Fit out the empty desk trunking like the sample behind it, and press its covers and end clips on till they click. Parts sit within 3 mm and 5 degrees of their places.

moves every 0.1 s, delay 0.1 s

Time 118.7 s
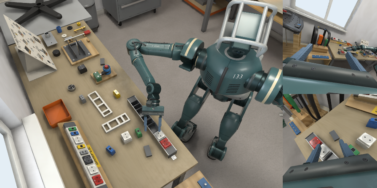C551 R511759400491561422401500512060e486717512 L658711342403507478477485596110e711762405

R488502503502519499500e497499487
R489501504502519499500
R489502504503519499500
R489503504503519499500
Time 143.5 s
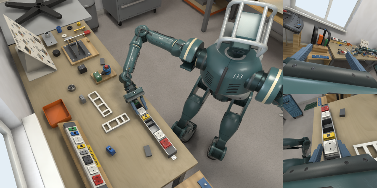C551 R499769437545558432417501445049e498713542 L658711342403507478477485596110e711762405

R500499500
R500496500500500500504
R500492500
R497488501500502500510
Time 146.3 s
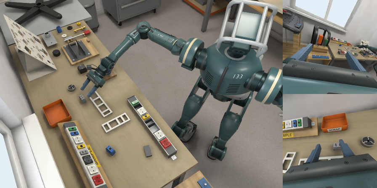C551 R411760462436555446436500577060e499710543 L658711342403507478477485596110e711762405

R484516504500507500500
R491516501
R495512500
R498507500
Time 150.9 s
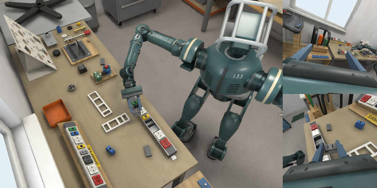C551 R496754425531555422407500463038e497713539 L658711342403507478477485596110e711762405

R532507488500486500500
R523506492500490500500
R514504495500494500500
R506502498
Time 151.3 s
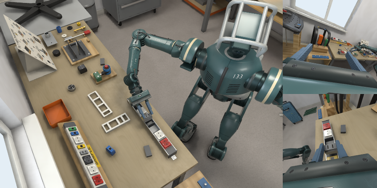C551 R509757420545555429416500446038e493715533 L658711342403507478477485596110e711762405

R502501499
hold
hold
hold
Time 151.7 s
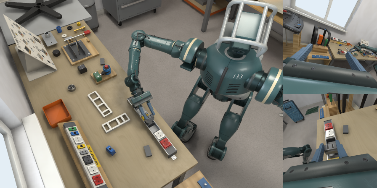C551 R510757420546555430416500445038e493715533 L658711342403507478477485596110e711762405

hold
R499500500
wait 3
R500503500
R500506500
R500509500
R500511500
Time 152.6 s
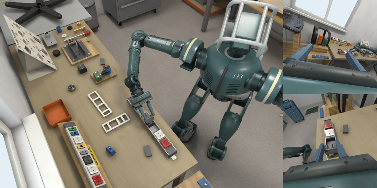C551 R510759420546555430416500445038e493716533 L658711342403507478477485596110e711762405

R500512500
R500513500
R499515500
R499516500
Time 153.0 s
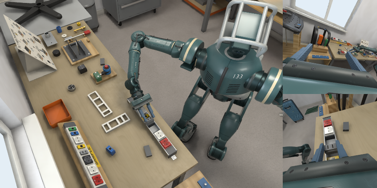C551 R510764420546555430416500445038e493717532 L658711342403507478477485596110e711762405

R500512500
R500508500
hold
hold
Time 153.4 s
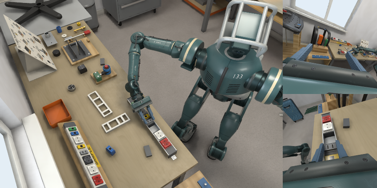C551 R510768420546554430416500445038e492717531 L658711342403507478477485596110e711762405

hold
R500503500501500500511
R500502500
hold
hold
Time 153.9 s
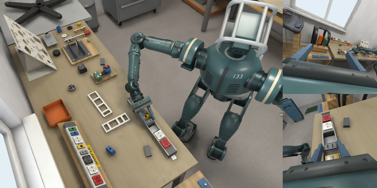C551 R510769420546555430416501445049e492718531 L658711342403507478477485596110e711762405

hold
R500499500
hold
R500499500
R500499500
R499499500
R499499500
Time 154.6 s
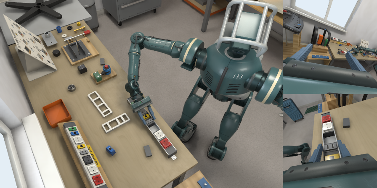C551 R510769420546555430416501445049e492718531 L658711342403507478477485596110e711762405

R500499500
R500496500500500500504
R500492500
R498488498500502500511
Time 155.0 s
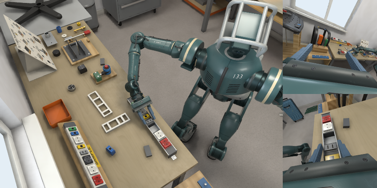C551 R509767420546555430416500445053e493717531 L658711342403507478477485596110e711762405

R494484495500504500500
R489482490500508500500
R483484486500512500500
R479488482499516500500
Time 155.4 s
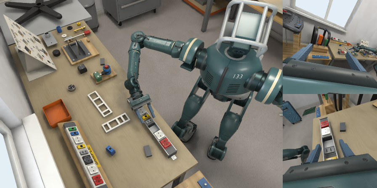C551 R506760417539555426412500453060e492716531 L658711342403507478477485596110e711762405

R475491480500518500500
R474493480500518500500
R474494480500518500500e494498489
R475496481500519499500e493497486
